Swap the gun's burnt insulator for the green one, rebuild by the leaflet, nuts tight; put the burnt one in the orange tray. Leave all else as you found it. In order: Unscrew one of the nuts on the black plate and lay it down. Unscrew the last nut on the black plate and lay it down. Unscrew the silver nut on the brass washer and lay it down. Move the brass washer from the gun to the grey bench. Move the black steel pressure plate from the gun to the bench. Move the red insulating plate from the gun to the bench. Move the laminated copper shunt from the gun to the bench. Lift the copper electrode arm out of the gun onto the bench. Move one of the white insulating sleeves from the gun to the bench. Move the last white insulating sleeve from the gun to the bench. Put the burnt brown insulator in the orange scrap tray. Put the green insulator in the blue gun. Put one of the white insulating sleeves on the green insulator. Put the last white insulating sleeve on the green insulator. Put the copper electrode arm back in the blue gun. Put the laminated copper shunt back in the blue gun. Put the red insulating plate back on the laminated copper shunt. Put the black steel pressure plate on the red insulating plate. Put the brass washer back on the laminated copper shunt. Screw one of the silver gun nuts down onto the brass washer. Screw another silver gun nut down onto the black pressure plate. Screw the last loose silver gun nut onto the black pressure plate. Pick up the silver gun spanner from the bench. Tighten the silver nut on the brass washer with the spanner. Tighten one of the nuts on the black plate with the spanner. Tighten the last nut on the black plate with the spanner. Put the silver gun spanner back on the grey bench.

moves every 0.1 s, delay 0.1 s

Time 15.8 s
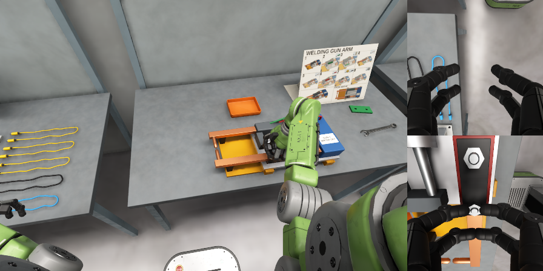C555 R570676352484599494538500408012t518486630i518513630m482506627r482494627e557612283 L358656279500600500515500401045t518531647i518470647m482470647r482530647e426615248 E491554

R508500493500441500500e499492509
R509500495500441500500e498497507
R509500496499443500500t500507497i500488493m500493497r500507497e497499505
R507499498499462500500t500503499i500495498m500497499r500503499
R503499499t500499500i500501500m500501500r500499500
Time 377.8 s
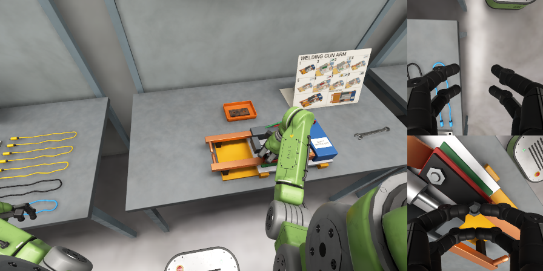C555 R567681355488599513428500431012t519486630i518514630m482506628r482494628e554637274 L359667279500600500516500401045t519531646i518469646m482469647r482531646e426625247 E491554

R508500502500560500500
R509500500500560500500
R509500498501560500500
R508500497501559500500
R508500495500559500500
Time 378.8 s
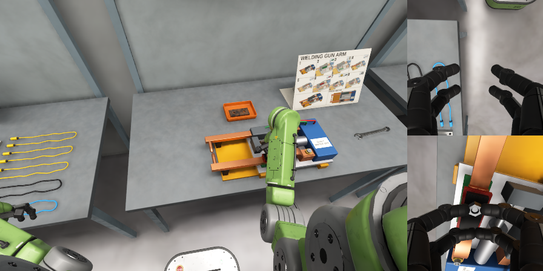C555 R574681353517598504478500598012t519486630i518514631m482506628r482494628e552640277 L359667279500600500516500401045t519531646i518469646m482469647r482531646e426625247 E491554

R499500491500559500500
R498500492500556500500t500504499i500493497m500497499r500503499
R499499494500535500500t500501500i500497499m500499500r500501500
Rt500499500i500501500m500501500r500499500
R501499499500500500500t500499499m500501500r500499500
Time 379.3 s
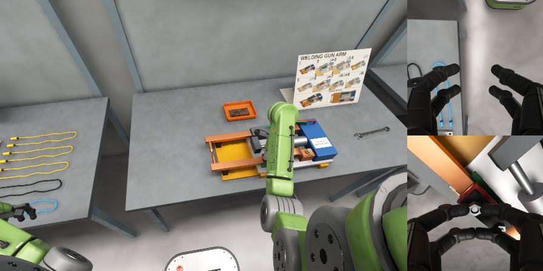C555 R574681349514598490558500582013t519486631i518515631m482506629r482493628e553638281 L359667279500600500516500401045t519531646i518469646m482469647r482531646e426625247 E491554

R501499500500493500500t500498499i500502499m500502499r500498499
R502499502500474500500t500498500i500502500m500503500r500497500
R503499505500453500500t500495500i500506500m500508500r500492500
R502499507500441500500i500506500m500511502r500490502
R500499508500438500500i500505500r500491502
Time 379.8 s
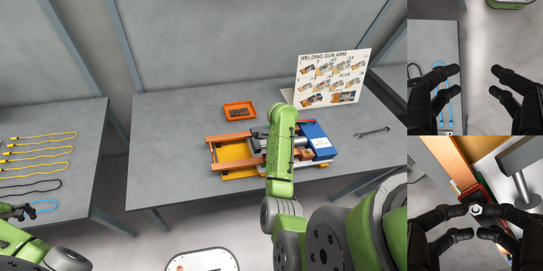C555 R575681351517598497516500599023t519481630i518520631m482512628r482488628e552639279 L359667279500600500516500401045t519531646i518469646m482469647r482531646e426625247 E491554

R498500507500439500500i500501500m500506502r500494502
R497499507500439501500i500499500m500503501
R496499506501439501500i500498500
R495499505501439500500r500499500
R494500503501439500500
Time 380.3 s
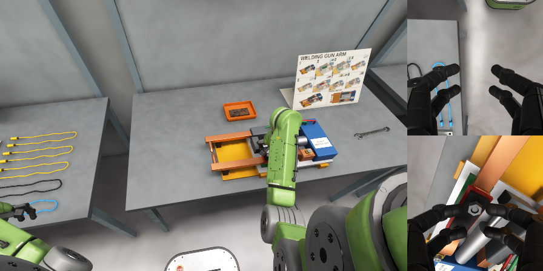C555 R573681355512599512427500568026t519479630i518521631m482520630r482480630e552640274 L359667279500600500516500401045t519531646i518469646m482469647r482531646e426625247 E491554

R492499501500439500500
R492500499500439500500
R492499498500439500500
R493500496500439500500
R494499494500439500500
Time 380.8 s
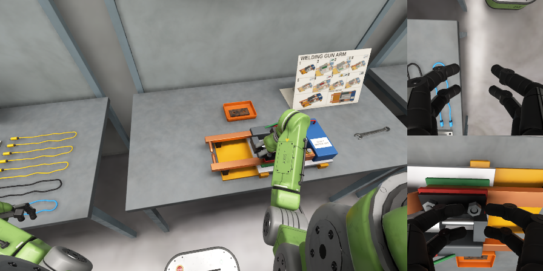C555 R568681356493599516409500458026t519479630i518521631m482520631r482480630e554638274 L359667279500600500516500401045t519531646i518469646m482469647r482531646e426625247 E491554

R495500493500439500500
R496499492500438500500
R498499491500438500500
R500499491500439501500
R502499491500439501500
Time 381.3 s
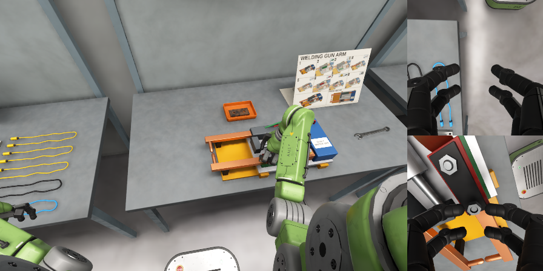C555 R565681352483599501495500400026t519479630i518521631m482520631r482479630e555632279 L359667279500600500516500401045t519531646i518469646m482469647r482531646e426625247 E491554

R503499491500439500500
R504499492500438500500
R506500493500439500500t500503500i500497500m500497500r500503500
R507499495500439500500t500505500i500495500m500495500r500505500
R508499496500442500500i500495500m500495500
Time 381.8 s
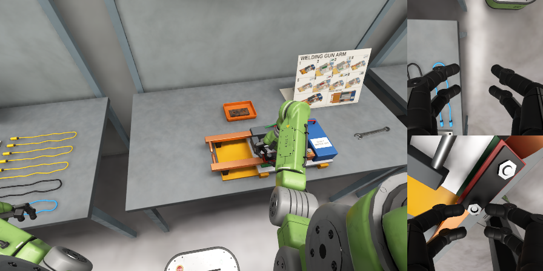C555 R567681348489598486579500439024t519480630i518520631m482520631r482480630e555625282 L359667279500600500516500401045t519531646i518469646m482469647r482531646e426625247 E491554

R505499497500463500500t500503500i500495500m500495500r500505500
R502500498500485500500t500503500i500495500m500495500r500505500
Ri500498500r500505500
Rt499500500i500500499r500503500
R500500499500504500500t500500499i500496498m500498499r500502499
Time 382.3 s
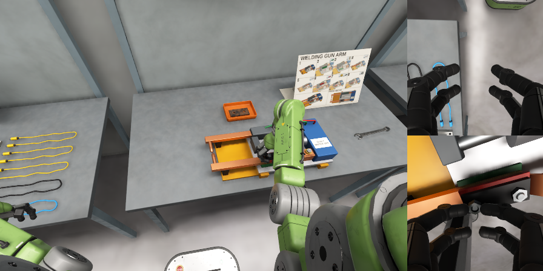C555 R569681347498598482600500490014t519485631i518515631m482512631r482488631e554621283 L359667279500600500516500401045t519531646i518469646m482469647r482531646e426625247 E491554

R498500500500524500500t500502498i500493496m500495497r500504497e502501501
R495500501500547500500t500504498i500490496m500493496r500506496
R493500503501559500500t500504498i500492496m500495497
R494500505501561500500t500506497i500491496m500496498r500504498
R495500506500562500500i500490496
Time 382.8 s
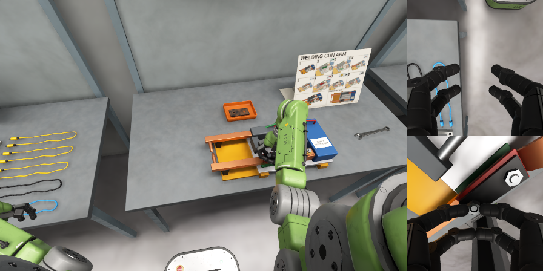C555 R567681348489599488573500432012t519485630i518513630m482506627r482493627e555626281 L359666279500600500516500401045t519531646i518469646m482469647r482531646e426625247 E491554

R497500507500562500500r500503499
R499500508500562500500m500497499
R501500508500561500500
R503500507500562501500
R505500507500562500500
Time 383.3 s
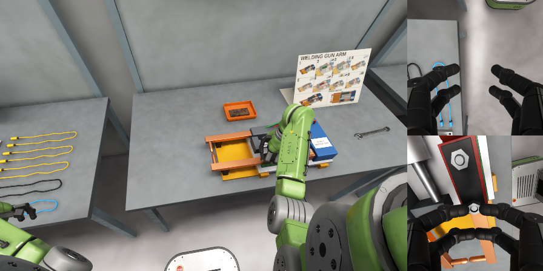C555 R566681353483599503484500401012t519485630i518513631m482506628r482493628e555633278 L359667279500600500516500401045t519531646i518469646m482469647r482531646e426625248 E491554

R506500506500562500500t500505498i500491496m500498499r500502499
R508500504500562500500i500492496r500502500
R509501502501561500500m500499500r500501500
R509501501500562500500t500504498
R509501499500561500500i500493497
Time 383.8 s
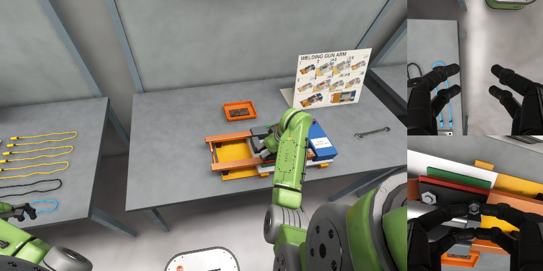C555 R569681356497598517402501479012t519486630i518513631m482506628r482493628e553639273 L359667279500600500516500401045t519531646i518469646m482469647r482531646e426625247 E491554

R510501497500562500500m500499500r500501500
R509501495500562500500t500503499m500500499r500501500
R508501493500562500500i500494497m500500499r500499500
R506501492500562500500m500500499
R505501491500561500500m500500501
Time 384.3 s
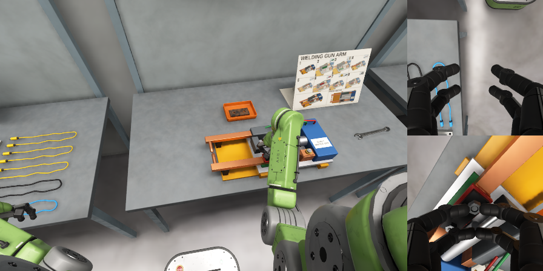C555 R574681355514598511437500577012t519486630i518514631m482507628r482492629e552640275 L359667279500600500516500401045t519531646i518469646m482469647r482531646e426625247 E491554

R503501490500561500500i500493496m500499500r500501499
R502501490500562500500i500492496r500502499
R500501490500562500500
R498501491500557500500t500502499i500494497r500501500
R499501494500536500500t500501500i500498499
